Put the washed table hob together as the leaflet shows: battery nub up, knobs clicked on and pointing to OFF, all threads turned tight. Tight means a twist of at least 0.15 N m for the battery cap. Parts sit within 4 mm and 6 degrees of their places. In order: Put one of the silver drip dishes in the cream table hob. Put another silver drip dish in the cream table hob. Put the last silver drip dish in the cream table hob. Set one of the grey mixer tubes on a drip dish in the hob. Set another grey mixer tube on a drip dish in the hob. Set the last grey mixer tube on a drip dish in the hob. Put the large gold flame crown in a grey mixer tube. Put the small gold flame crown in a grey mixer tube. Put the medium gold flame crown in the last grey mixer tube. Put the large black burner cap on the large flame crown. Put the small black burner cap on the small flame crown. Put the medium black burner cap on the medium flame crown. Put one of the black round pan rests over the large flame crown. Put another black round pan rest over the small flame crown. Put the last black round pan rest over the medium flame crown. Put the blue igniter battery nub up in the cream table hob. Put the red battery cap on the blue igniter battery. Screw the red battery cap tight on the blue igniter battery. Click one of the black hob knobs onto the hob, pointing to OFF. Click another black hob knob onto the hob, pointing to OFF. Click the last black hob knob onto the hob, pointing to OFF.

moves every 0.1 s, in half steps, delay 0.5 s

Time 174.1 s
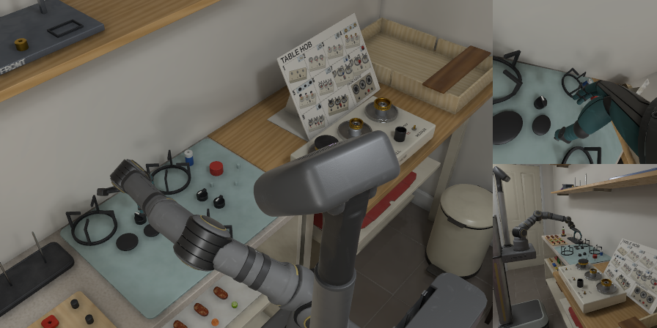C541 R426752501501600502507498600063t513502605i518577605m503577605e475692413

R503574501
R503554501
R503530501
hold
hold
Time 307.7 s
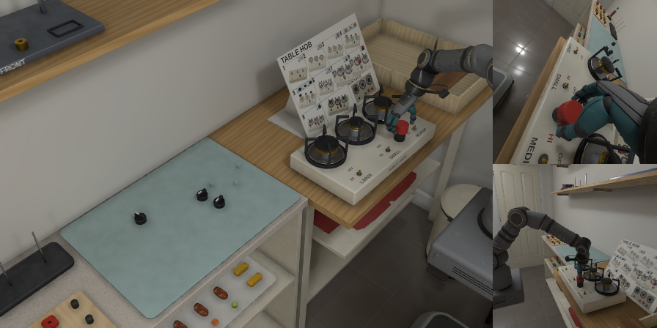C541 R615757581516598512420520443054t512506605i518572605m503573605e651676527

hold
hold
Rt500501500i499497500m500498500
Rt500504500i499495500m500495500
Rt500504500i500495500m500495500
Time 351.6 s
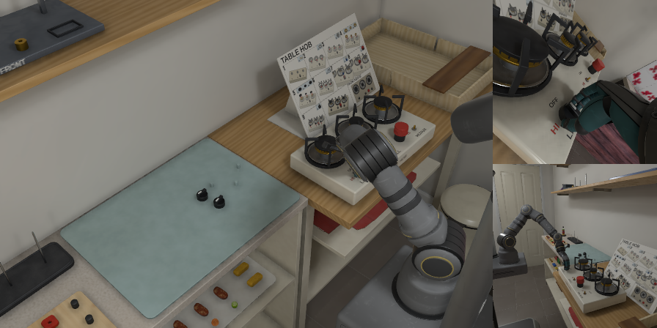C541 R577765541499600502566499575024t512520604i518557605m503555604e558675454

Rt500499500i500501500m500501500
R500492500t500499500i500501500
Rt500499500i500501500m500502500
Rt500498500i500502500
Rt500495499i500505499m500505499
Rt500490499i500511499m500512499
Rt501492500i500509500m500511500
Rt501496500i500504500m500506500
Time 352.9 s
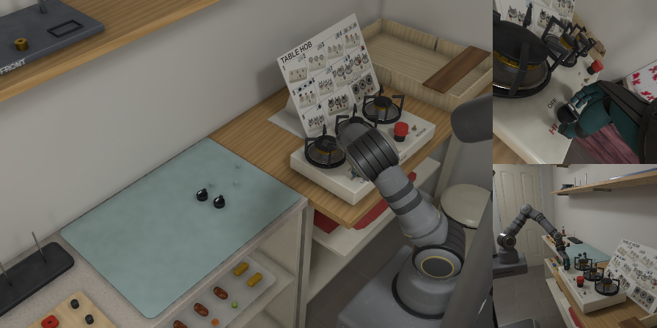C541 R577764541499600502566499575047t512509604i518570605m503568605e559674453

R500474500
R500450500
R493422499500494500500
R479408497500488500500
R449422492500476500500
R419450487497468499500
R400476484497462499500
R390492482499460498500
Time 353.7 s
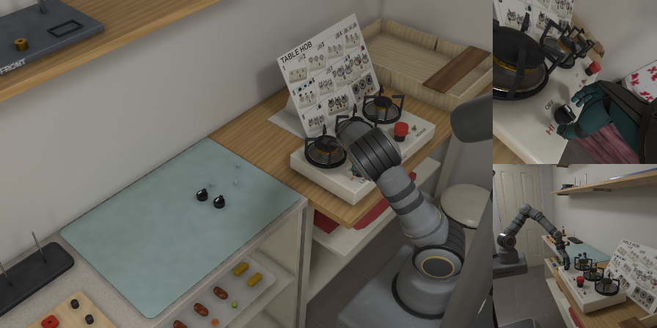C541 R577759541499600502566499576048t513508604i518570605m503570605e562671450

R387498481500458500500
R387500481500458500500
R387500481498458501500
R387500481498458501500
R387500481498458501500
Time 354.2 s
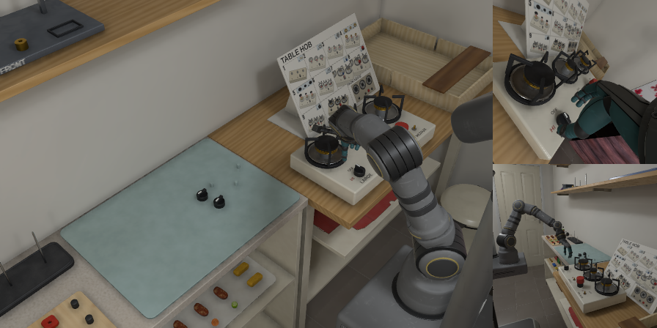C541 R562746539500600501548499588048t513509604i518570605m503570605e567666444

R388500483500458500500
R390500482500460500500
R397500483500462500500
R411500485498468501500
R431500488498474501500
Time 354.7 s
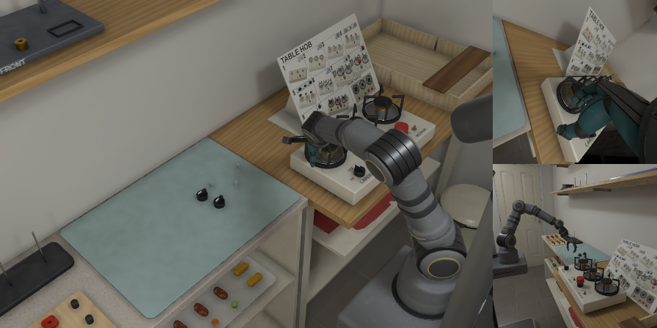C541 R536746534500600501518500598048t513509604i518570605m503570605e565667443

R459498494499484503500
R481498498501492502500
hold
hold
hold
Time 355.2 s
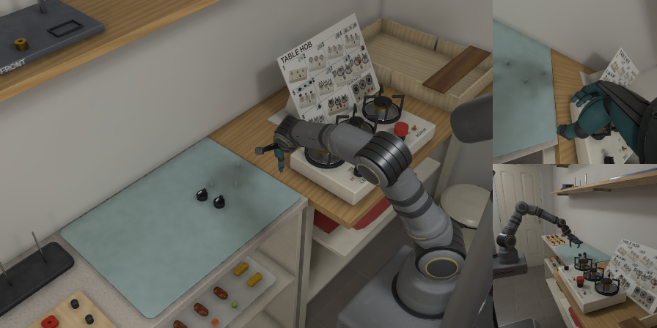C541 R514746530501600500489500599048t513509604i518570605m503570605e561670445

hold
hold
R503500501
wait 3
B503502500
B511508501
R499500503 B522518501
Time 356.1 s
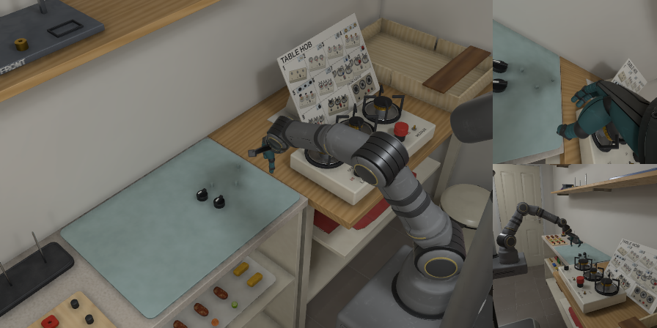C541 R510746530500600500484500599048t513509604i518570605m503570605e561670445

B533526501
B541533502
B546536503
B547537502
B545536502
B540532502
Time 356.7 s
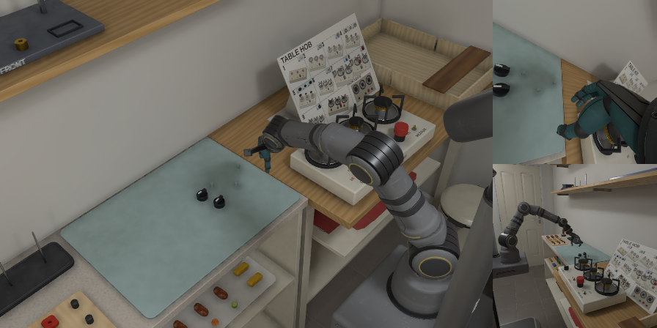C541 R503745530499600500484500599048t513509604i518570605m503570605e550670446

B531525502
B520516501
B509507500
hold
hold
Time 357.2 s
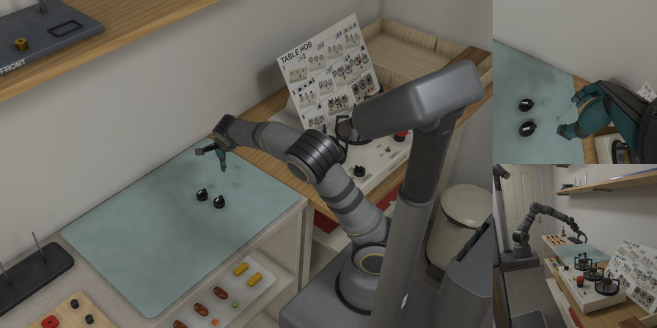C541 R471746532500600500483500598048t513509604i518570605m503570605e520670449

hold
hold
hold
hold
R497532504500502500500
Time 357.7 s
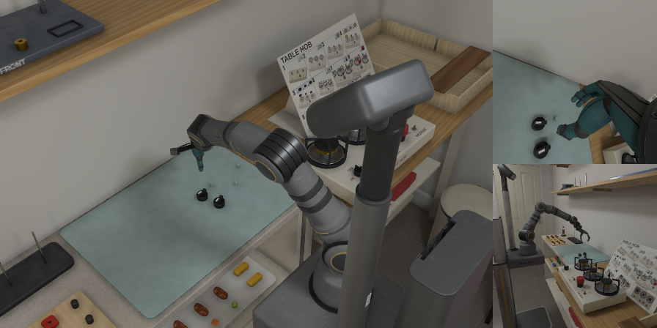C541 R461746533500600500483500598048t513509604i518570605m503570605e513670449

R492568506500504500500
R492604506
R494618505500504500500
R499618503
R500608500
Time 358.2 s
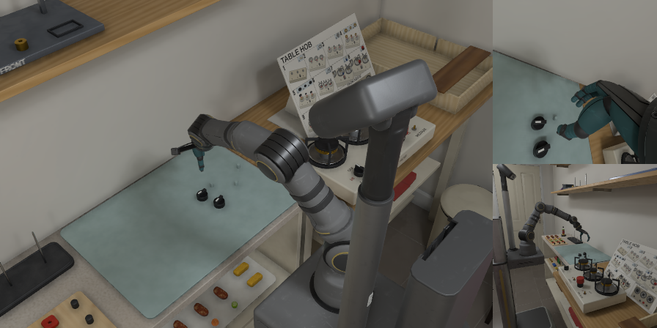C541 R461747533500600500483499599048t513509604i518570605m503570605e512671449

R500586500
R500562500
R501534502
hold
hold
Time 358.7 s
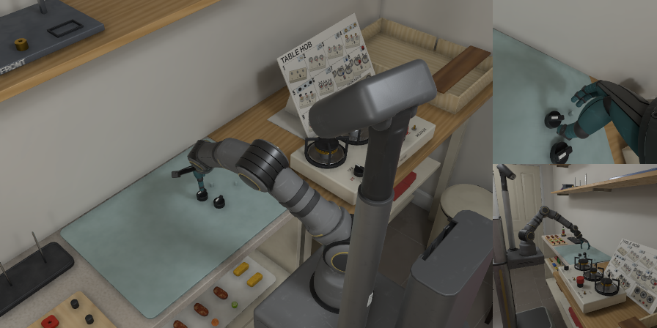C541 R460771534500600500485500599048t513509604i518570605m503570605e502681453

hold
Rt500504500i500497500m500498500
Rt500506500i500495500m500495500
Ri500495500
Rt500505500i500495500m500496500
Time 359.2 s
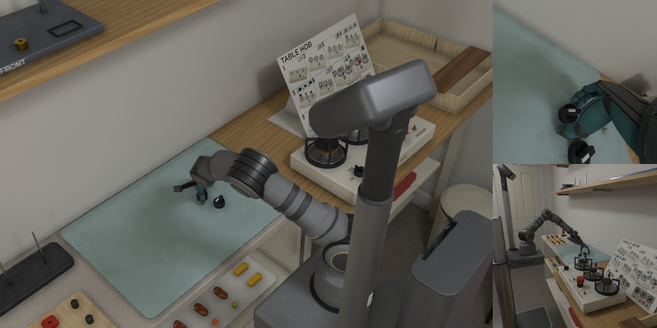C541 R460779534500600501485499599048t513509604i518570605m503570605e498686454

Rt500504500i500495500m500496500
Rt500504500i500495500m500496500
Ri500495500m500496500
Rt499503500i500495500m500496500
Rt499499500i500499500m500496500
Rm500496500
Rt500499500m500496500
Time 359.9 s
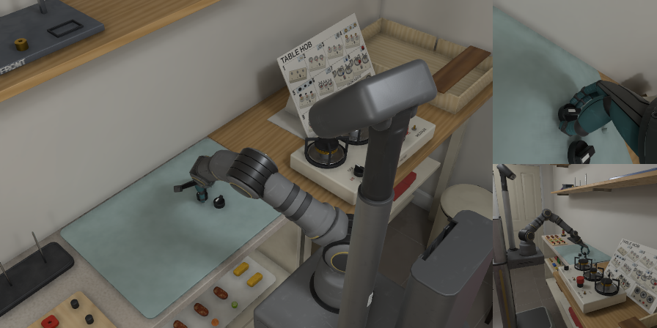C541 R460779534500600501485499599033t513516604i518562605m503563605e498686454

Rm500496500
Rt501504500i500497500m500501500
Rt501508499i500495499m501500500
R501496502t500506499i500496499
R501480502
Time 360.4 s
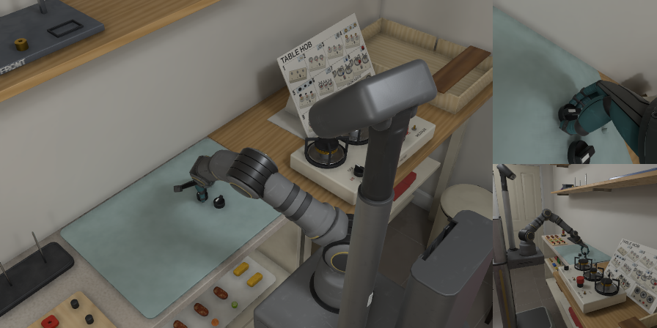C541 R460779534500600501485499599030t512516604i518559606m503557605e498686454

R503456501t500505499m500498499
R502420499t500506499i499496499
R502392499t500507499
R503374501498506501500t500508499i499495499m500498499
R512372505498512501500i500494499m500497499
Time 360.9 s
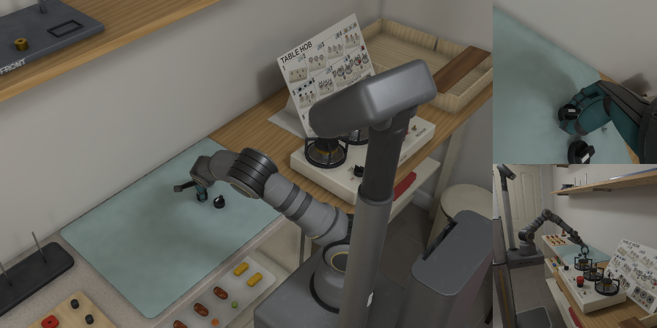C541 R460779534500600500485500599027t513517604i518558605m504557605e499685454

R542392512500524500500t501509499
R577418519500532500500t501510498i500493498
R608452526499538498500t501511498m500497499
R621478530499540498500
R629494533499542498500
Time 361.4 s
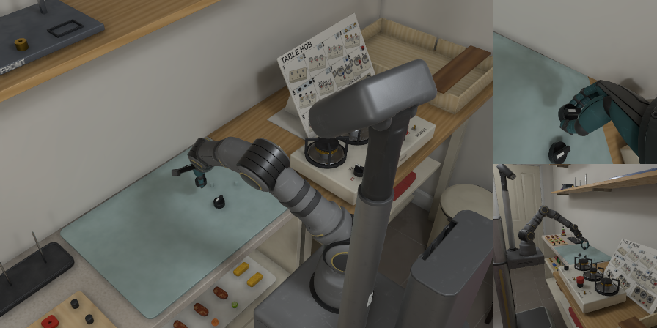C541 R460759534500600500487500599027t512518604i517558605m504557605e507675450

R629500533500542500500
R631500532500542500500
R631500532499540498500
R631500532499540498500
R631500532499540498500
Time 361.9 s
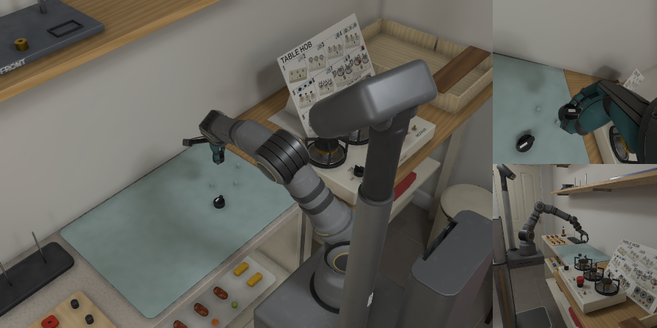C541 R477745538500600500510500600026t513518604i518557605m503556605e514670448

R629500533502542499500
R628500531502542499500
R628500531502542499500
R631500532499540498500
R631500532499540498500
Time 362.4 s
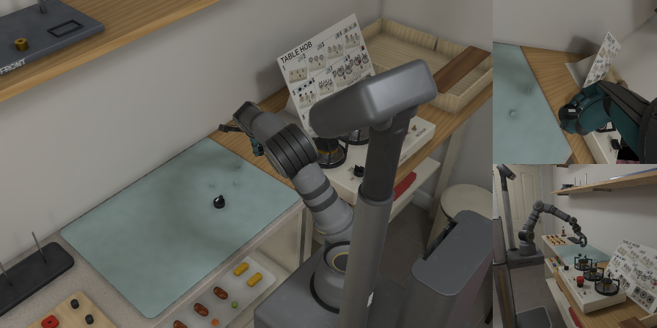C541 R506745545500600500540500592026t513518604i518557605m503556605e518668450

R631500532499540498500
R628500531500540500500
R628500531500540500500
R628500531500540500500
R631500532502540499500
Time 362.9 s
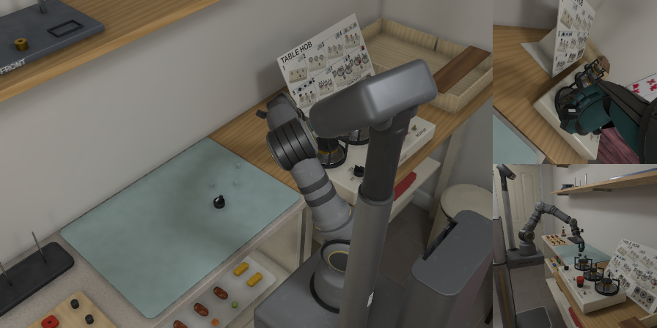C541 R538745552500600500569500572026t513518604i518557605m503556605e519670460

R631500532502540499500
R628502531502540499500
R625500530500540500500
R618500529500538500500
R602500524501532497500
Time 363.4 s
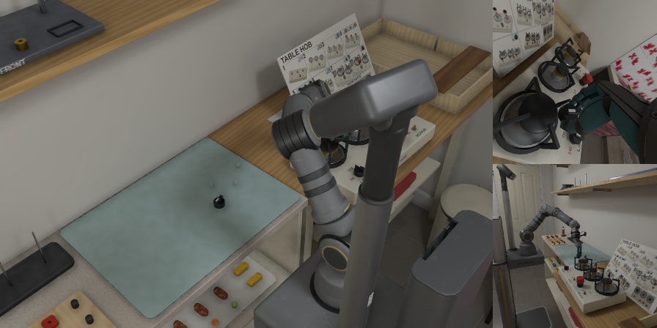C541 R564745559500600499587500550026t513518604i518557605m503556605e522675471

R579500518501524497500
R546500510502514499500
hold
hold
hold
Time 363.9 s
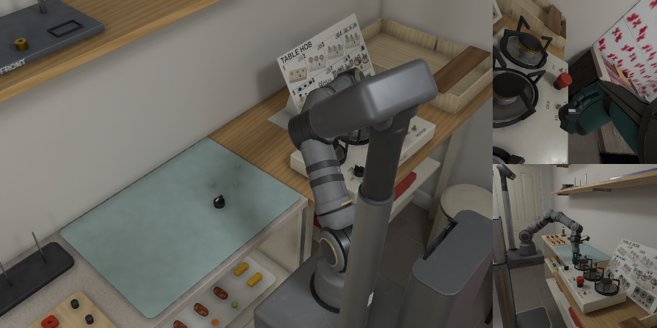C541 R595745566500600499598500518026t513518604i518557605m503556605e536688491

hold
hold
hold
R497498499
hold
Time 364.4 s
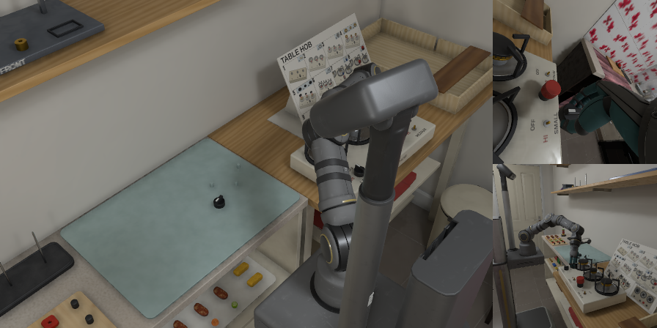C541 R603745568500600500600500509026t513518604i518557605m503556605e541691494

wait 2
R494524501
R487546502
R486564503502498499500
R490562503
R496552500
R499538498
